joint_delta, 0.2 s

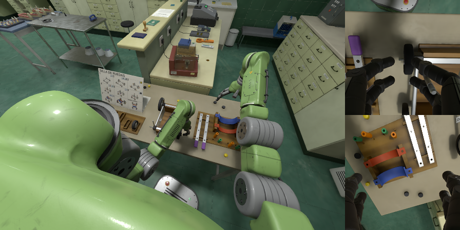R joints -16 49 37 23 126 141 56, 656 -34 270, -1 0 -100, 8 100 0, 126, tips 18 -74 147, 18 74 147, -18 74 147, -18 -74 147. L joints -7 -28 61 79 121 145 53, 423 160 102, 1 2 -100, -24 97 2, 26, tips 19 21 146, 18 -21 147, -18 -21 146, -18 21 147. Torso joints 787. Base. Head 30 55. Camera 96 37 794, 49 29 -83, 50 -86 0

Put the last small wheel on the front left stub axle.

L444512500503469502538500i500500500m500500500r500500500 B500500500
